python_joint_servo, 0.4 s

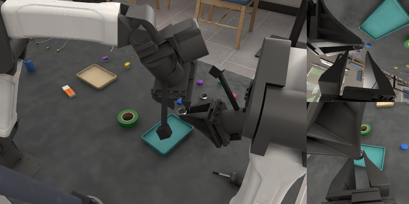R joints 4 4 132 44 29 92, 300 -111 118, -6 87 -48, 100 6 -2, 23. L joints 64 25 73 59 115 66, 296 -99 139, 54 -13 -83, -7 98 -20, 38. Camera -143 -254 580, 66 34 -67, 43 -90 -4
right.servo_j([0.075, 0.063, 2.302, 0.769, 0.502, 1.606])
right.gripper.move(0.023)
left.servo_j([1.115, 0.434, 1.270, 1.030, 2.012, 1.149])
left.gripper.move(0.038)

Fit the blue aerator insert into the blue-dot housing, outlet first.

right.gripper.move(0.013)
left.servo_j([0.962, 0.445, 1.261, 0.930, 1.919, 0.811])
